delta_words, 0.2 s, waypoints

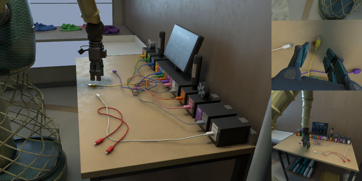R -184 458 1137, 0 100 -1, 7 1 100, 55. Base. Camera 523, 1 43 90, 100 -2 0

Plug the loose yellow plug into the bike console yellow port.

R left 2 down 10 near 1 close 27 B500500500
